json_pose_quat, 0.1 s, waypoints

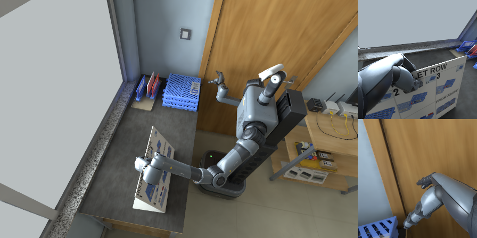R 328 -474 976, 63 -59 -50, -44 -81 40, 96, tips 17 -13 122, 29 106 123, 6 107 125, -18 107 121. L 617 426 1037, -15 -64 -76, -98 1 19, 0, tips 17 -37 123, 24 -53 126, 6 -50 123, -13 -47 121. Base. Camera 430 844 1996, 7 -61 -79, -97 -22 8
{"right": {"position": [0.328, -0.474, 0.976], "rotation": [0.286, 0.859, -0.118, 0.408], "gripper": 0.096, "thumb": [0.017, -0.013, 0.122], "index": [0.029, 0.106, 0.123], "middle": [0.006, 0.107, 0.125], "ring": [-0.018, 0.107, 0.121]}, "left": {"position": [0.617, 0.426, 1.037], "rotation": [0.302, 0.683, -0.642, 0.174], "gripper": 0.000, "thumb": [0.017, -0.037, 0.123], "index": [0.024, -0.053, 0.126], "middle": [0.006, -0.050, 0.123], "ring": [-0.013, -0.047, 0.121]}, "base": [0.000, 0.000, 0.000]}

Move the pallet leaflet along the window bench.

{"left": {"rotation": [0.298, 0.686, -0.641, 0.174], "thumb": [0.020, -0.064, 0.111], "index": [0.022, -0.032, 0.116], "middle": [0.006, -0.046, 0.121]}}
